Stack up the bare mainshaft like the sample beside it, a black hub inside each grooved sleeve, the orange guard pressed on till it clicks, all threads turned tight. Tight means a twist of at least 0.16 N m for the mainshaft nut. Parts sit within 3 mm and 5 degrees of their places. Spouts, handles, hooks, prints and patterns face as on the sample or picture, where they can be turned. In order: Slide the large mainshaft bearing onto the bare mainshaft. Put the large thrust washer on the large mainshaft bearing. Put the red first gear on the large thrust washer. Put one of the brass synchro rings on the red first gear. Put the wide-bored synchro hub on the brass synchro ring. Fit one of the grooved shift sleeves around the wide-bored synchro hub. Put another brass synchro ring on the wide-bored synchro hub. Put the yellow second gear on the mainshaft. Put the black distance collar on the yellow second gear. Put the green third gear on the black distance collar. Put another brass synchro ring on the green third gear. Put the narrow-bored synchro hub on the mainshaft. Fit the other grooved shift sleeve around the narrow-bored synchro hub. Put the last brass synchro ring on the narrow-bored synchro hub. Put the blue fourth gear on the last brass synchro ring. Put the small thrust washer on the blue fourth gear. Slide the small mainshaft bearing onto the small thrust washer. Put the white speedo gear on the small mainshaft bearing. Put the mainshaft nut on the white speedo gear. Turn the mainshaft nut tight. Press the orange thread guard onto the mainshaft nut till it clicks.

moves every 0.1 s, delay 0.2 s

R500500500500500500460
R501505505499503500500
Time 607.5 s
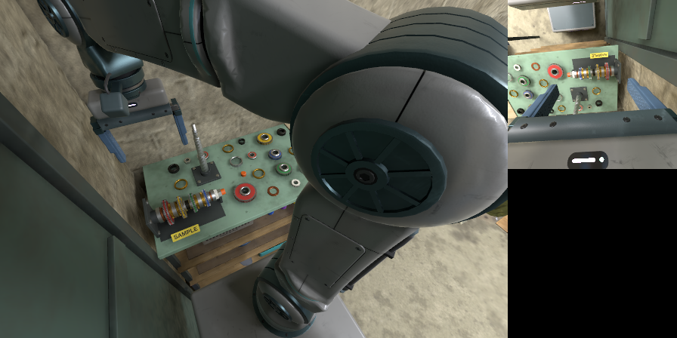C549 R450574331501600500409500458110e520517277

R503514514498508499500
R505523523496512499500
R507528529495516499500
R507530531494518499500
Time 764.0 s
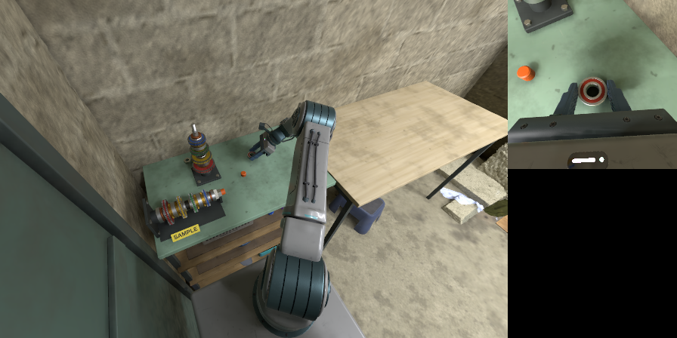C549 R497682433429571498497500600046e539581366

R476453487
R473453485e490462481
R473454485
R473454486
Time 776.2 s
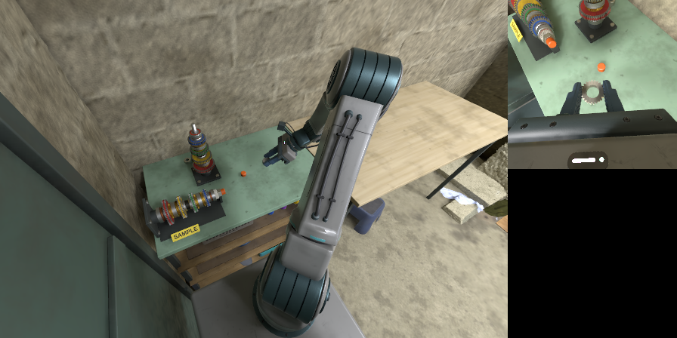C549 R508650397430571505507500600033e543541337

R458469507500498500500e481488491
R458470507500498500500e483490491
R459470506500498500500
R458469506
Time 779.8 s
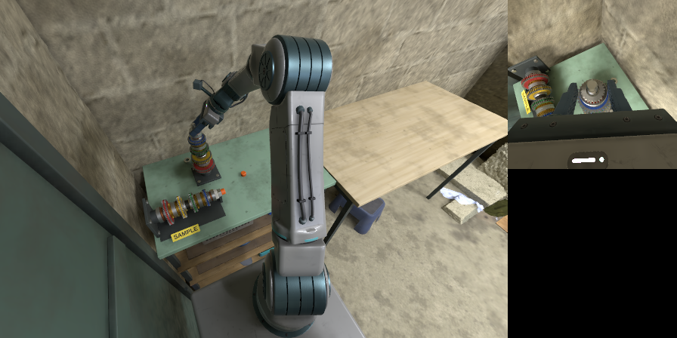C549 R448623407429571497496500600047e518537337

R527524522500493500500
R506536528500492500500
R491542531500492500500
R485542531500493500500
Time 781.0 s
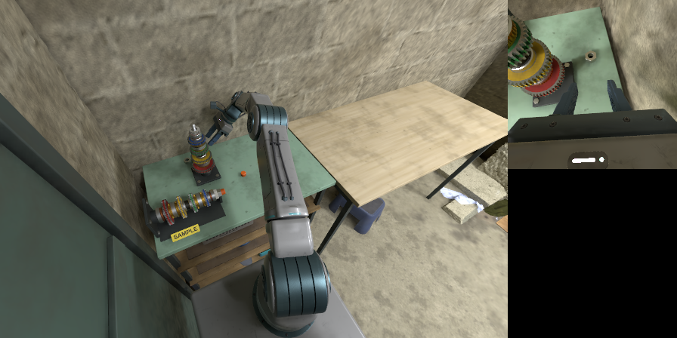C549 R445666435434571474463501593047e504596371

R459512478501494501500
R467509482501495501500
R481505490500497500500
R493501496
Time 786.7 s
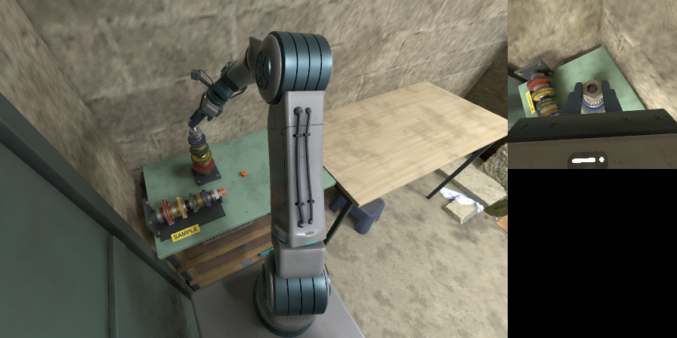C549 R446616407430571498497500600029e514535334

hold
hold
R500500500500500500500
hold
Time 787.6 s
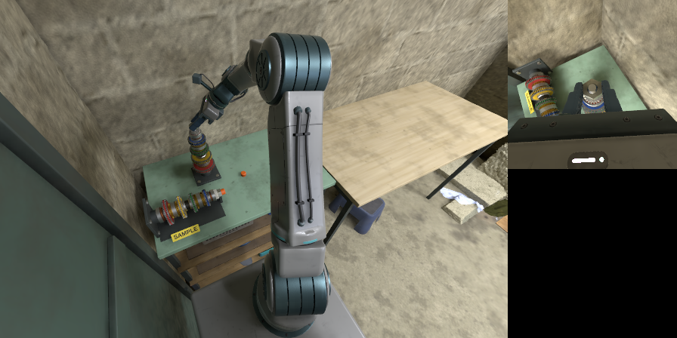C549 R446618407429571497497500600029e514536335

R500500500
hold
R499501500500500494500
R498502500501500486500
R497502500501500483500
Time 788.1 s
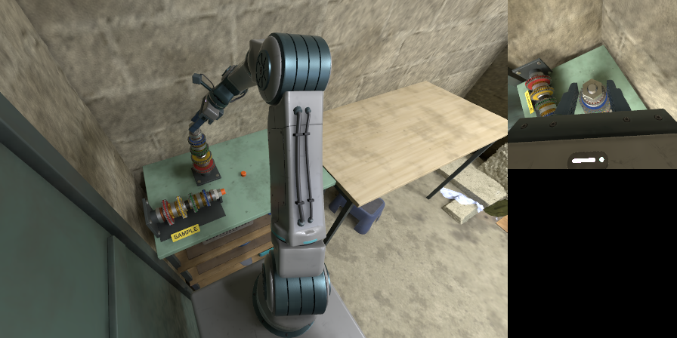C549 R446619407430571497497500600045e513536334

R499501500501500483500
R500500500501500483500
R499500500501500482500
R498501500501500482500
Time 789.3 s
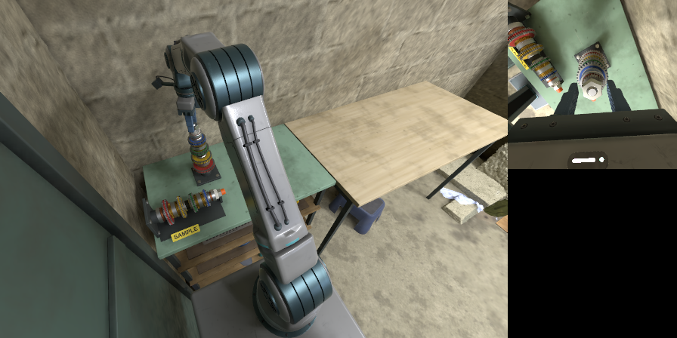C549 R446619407498600500493500600045e488540331

R500500500500447500500
R500500500500447500500
R500499500500446500500
R500500500500446500500
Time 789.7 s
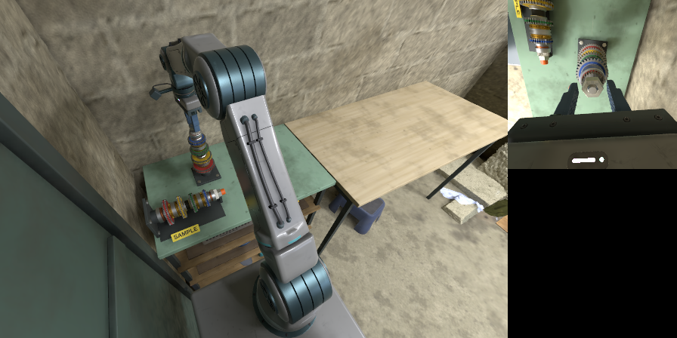C549 R447619407500600500427500568045e492540333

R500500500500447499500
R500500500500447499500e511502508
R500500500500446500500
R501500500500446500500
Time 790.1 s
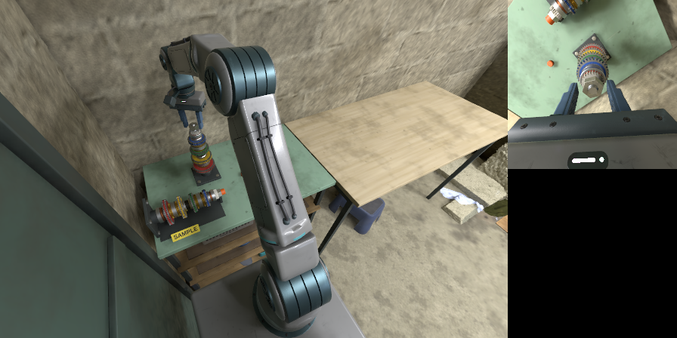C549 R447619407501600500400501495045e496541336

R500500500500447500500
R499500500500447500500
R500500500500446500500
R500500500500446500500
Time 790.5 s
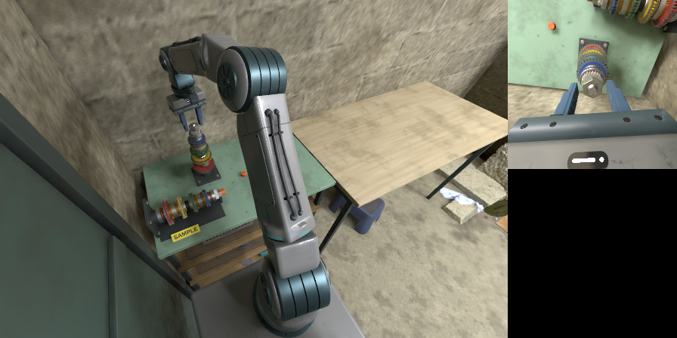C549 R447620407500600500435500424045e500542339

R500500500501447500500
R500500500501447500500e512506508
R500499500500446499500
R501500500500446499500
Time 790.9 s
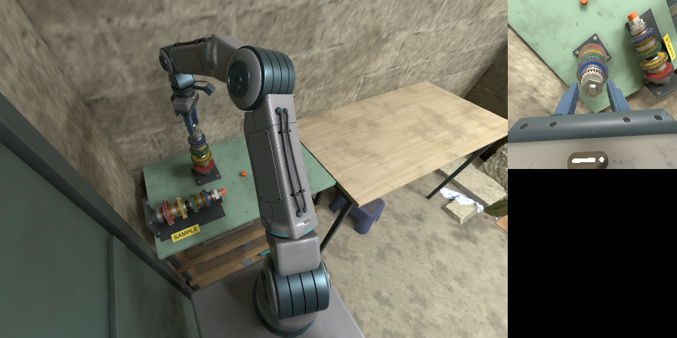C549 R447620407500600500509500400045e505544342

R500500500500446500500
R500500499500447500500
R500500500500447500500
R500500500500446500500
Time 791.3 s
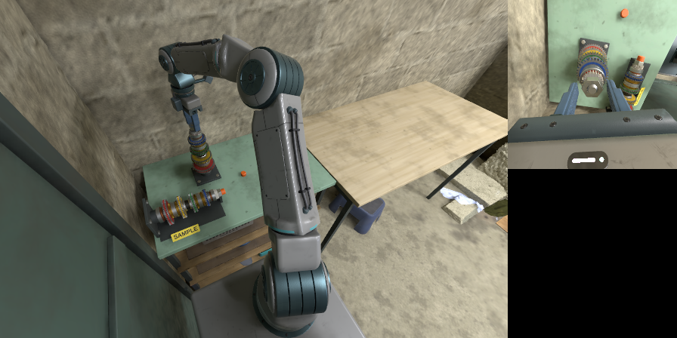C549 R447619407500600500579500438045e509546346

R500500500500446500500
R501500500501447500500e511508510
R500500500501448500500
R500500500500464500500
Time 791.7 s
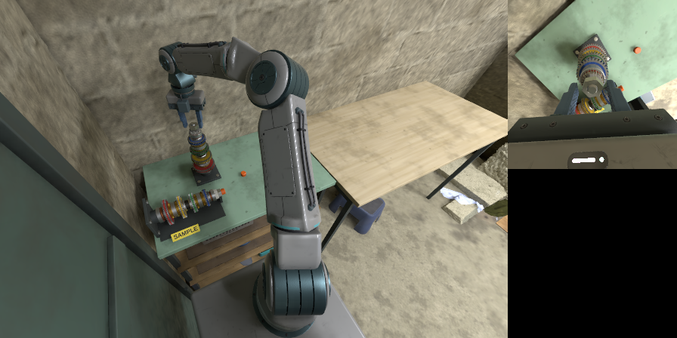C549 R447619407500600500599500514045e513549349

hold
R500500500500498500500
R500499500
hold
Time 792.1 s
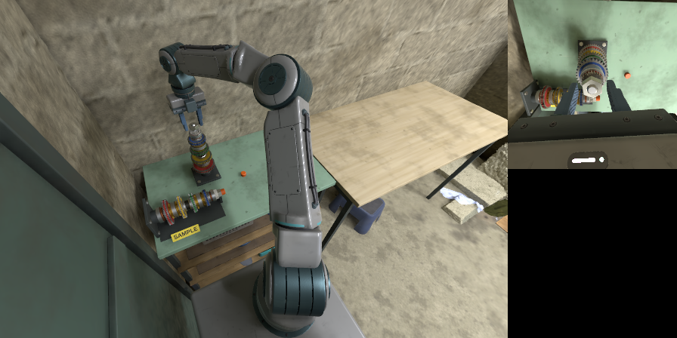C549 R447620407500600500585500553045e514551351

hold
R500500500500500500470
hold
hold
hold
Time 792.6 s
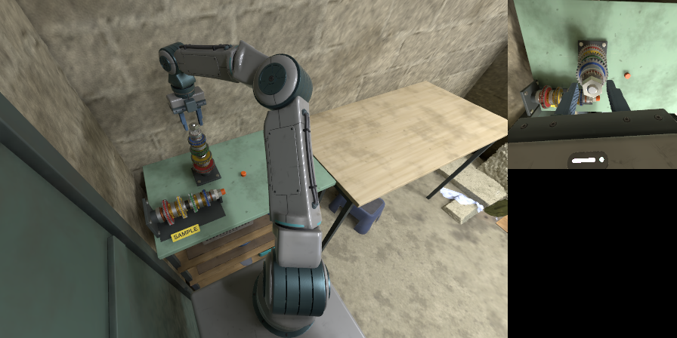C549 R447619407500600500585500553029e514551351

R500500500500508500500
R500500500500529500500
R500500500500547500500
R500500500500554500500
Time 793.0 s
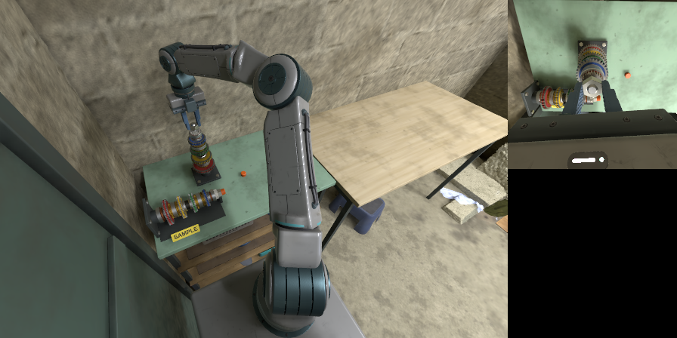C549 R447619407500600500590500544029e513550350

R500500500500555500500
R500501500500555500500e493494493
R500501500500554501500
R500501500500554501500
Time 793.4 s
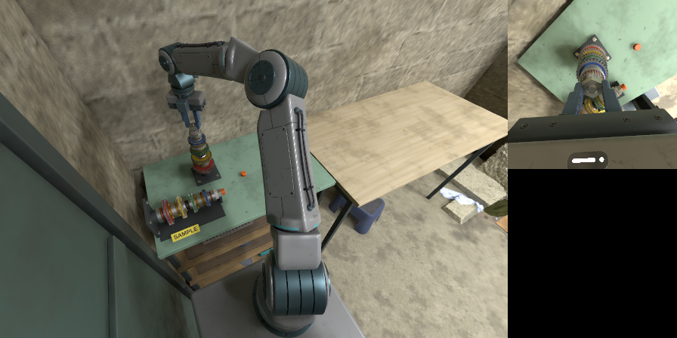C549 R447619407501600500594499466029e509547346

R500501500500555501500
R500501500500555501500
R500501500500554501500
R500501500500554501500
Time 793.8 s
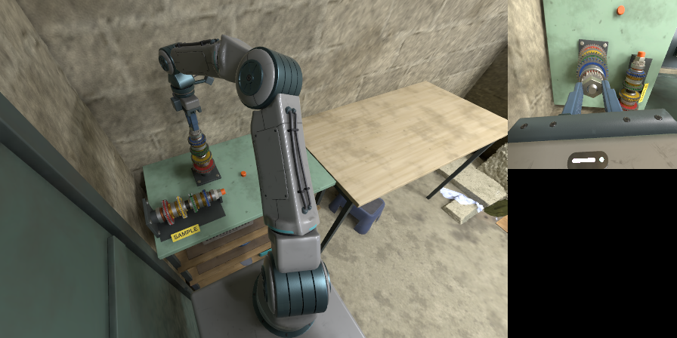C549 R447619407501600500539499408029e505544343

R500501500500555501500
R500501500500555501500
R500501500500554501500
R500501500500554500500
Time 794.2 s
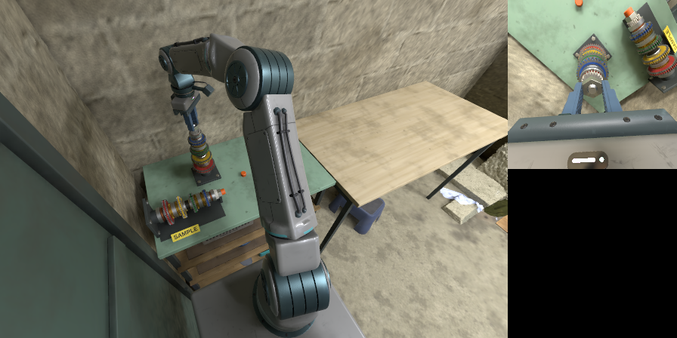C549 R447619407501600500460500408029e500542339

R500501500500555500500e493498495
R500501500500555501500
R500501500500555501500
R500501500500554501500
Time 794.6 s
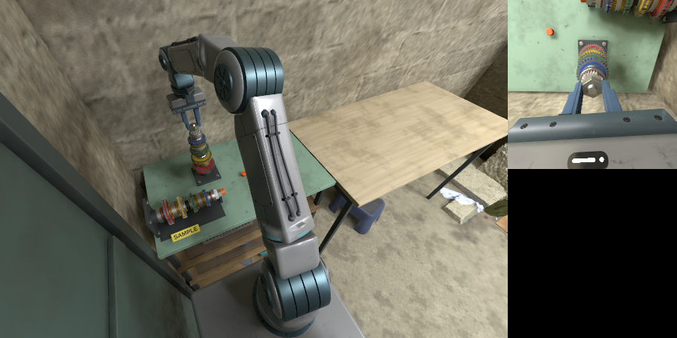C549 R447619407501600500406501467029e496541337

R500501500500554501500
R500501500500555501500
R500501500500555501500
R500501500500554501500
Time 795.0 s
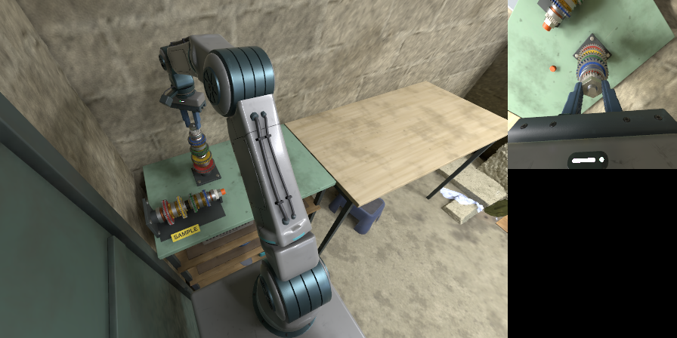C549 R447619407501600500411501546029e492540334

R500501500500554501500
R500501500500555501500
R500501500500546500500
R500501500500525500500
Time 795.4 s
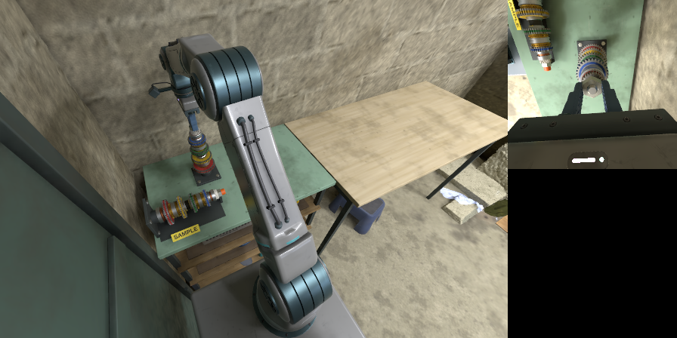C549 R447619407501600500473501596029e487540331

hold
hold
R500501500500500500516
hold
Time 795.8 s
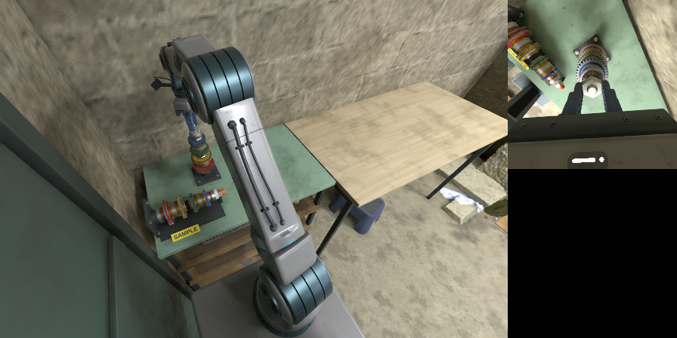C549 R447619407501600500506500600029e486540331

hold
hold
R500500500500498500500
R500500500500482500500
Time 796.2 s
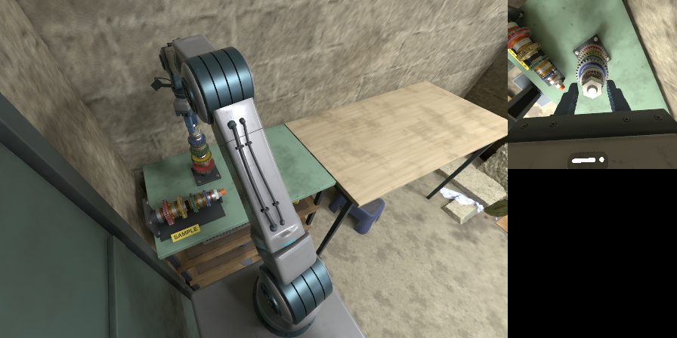C549 R447620407501600500506500600045e486540331

R500500500501461500500
R501499500501449500500e513499506
R501499500500446500500
R500499501500446500500
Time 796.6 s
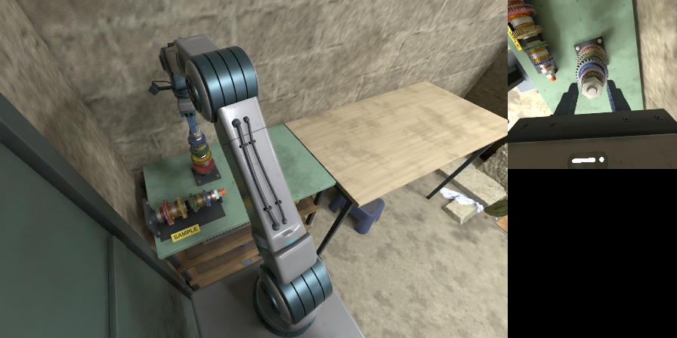C549 R447620407501600500458500591045e489540332

R499500500500446500500
R500500499500447500500
R501500500500447500500
R500500500500446499500
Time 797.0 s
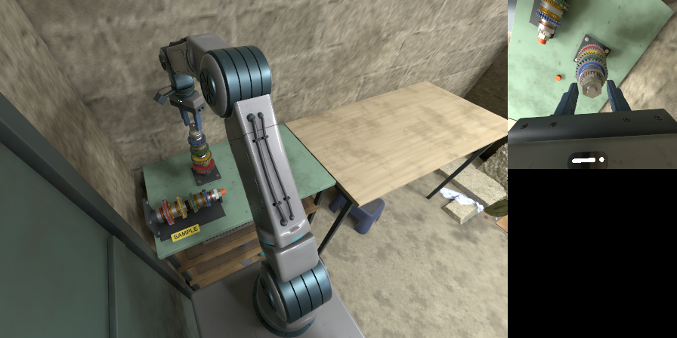C549 R447620407500600500406500533045e493540335

R500500500500446499500
R500500500500447500500
R501500500500447500500
R500500500500446500500e512503508
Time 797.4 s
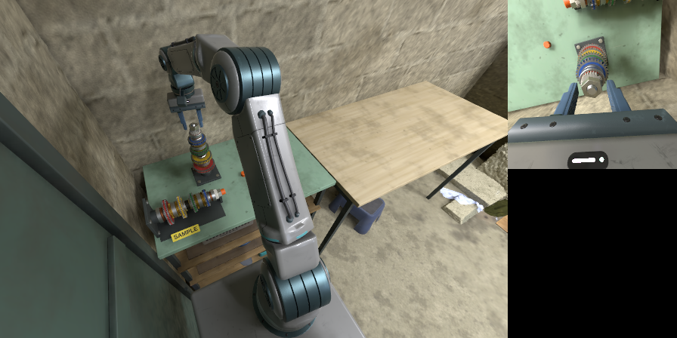C549 R447620407500600500411500455045e497541337

R499500500500446500500
R500500500500447500500
R500500500501447499500
R500500500501446500500
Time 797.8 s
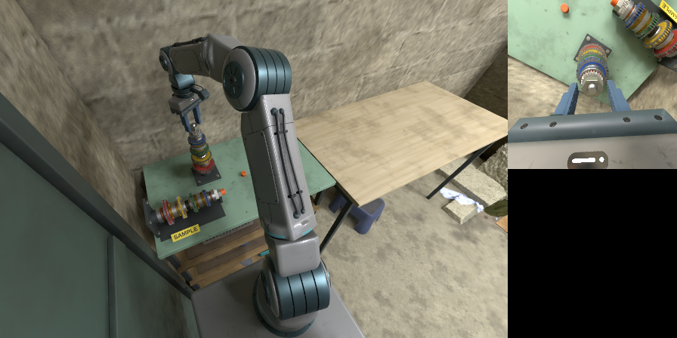C549 R447620407500600499471500404045e502543340

R501500500500446500500
R501500500500446499500e512507510
R500500500500446499500
R500500500500447500500
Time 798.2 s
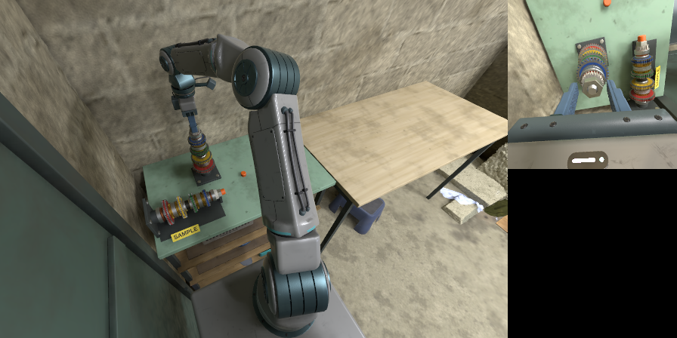C549 R447620407501600500549500413045e506545344

R500500500500447500500
R500499500500447500500
R500500500500446500500
R500500500500446500500
